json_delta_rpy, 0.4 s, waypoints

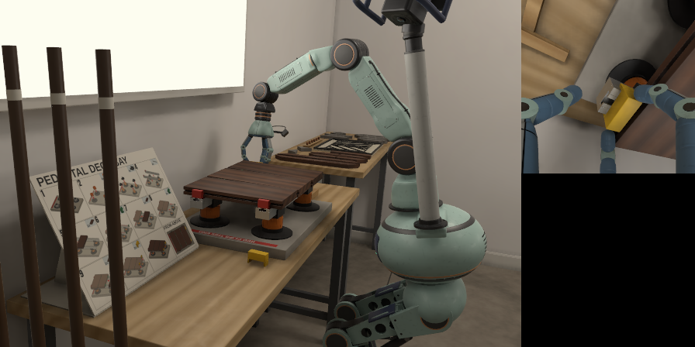R 497 -60 153, 0 18 -98, 2 98 18, 65, tips 0 -41 146, 35 20 147, -35 20 147. Base. Camera -100 1584 499, 33 -92 -22, -94 -34 5

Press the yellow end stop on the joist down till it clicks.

{"arm": {"position": {"x": 0.2, "y": -0.1, "z": -7.2}, "rotation": {"roll": 0.0, "pitch": -0.1, "yaw": 0.0}, "thumb": {"thumb_x": 0.0, "thumb_y": 0.3, "thumb_z": -0.1}, "index": {"index_x": 0.2, "index_y": 0.0, "index_z": 0.0}, "middle": {"middle_x": -0.2, "middle_y": 0.1, "middle_z": 0.0}}, "base": {"forward": 0.0, "left": -0.1, "turn_left": 0.0}}
